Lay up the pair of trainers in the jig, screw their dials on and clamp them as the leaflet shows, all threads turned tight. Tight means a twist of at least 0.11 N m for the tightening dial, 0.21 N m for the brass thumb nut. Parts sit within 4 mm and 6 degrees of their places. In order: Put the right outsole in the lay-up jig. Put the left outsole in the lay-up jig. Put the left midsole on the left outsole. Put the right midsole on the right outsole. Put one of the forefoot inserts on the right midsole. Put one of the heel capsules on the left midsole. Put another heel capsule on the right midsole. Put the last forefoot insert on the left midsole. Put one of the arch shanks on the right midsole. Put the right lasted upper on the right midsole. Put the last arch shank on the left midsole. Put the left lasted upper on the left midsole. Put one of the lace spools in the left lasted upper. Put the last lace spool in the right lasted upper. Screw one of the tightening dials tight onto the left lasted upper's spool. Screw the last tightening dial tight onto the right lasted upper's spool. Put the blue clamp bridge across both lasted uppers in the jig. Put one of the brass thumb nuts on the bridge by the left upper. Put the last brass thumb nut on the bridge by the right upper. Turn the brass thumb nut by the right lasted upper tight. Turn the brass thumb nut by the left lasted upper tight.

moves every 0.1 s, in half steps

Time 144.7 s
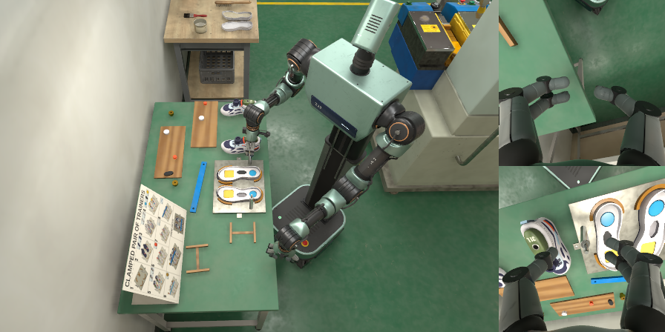C557 R506824488497600498496498400072t500455646i512543647m488543647e555780551 L538841356501600500592499461032t500525629i512476631m488476631e600780406

R522518532504394499500 L478506487499514502500
R522520532504396499500 L493502496
R519520528503406497500
R516516523501426498500 L504498501500500500500
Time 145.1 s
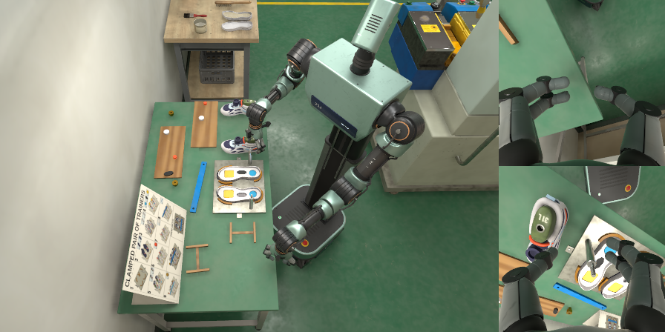C557 R510828494500600500561500421072t500455645i512544647m488544647e556775559 L536842354500600500590500457032t500525629i512476631m488476631e597778404

R512510514500452500500
R506502507500478500500 L502498500
hold
hold
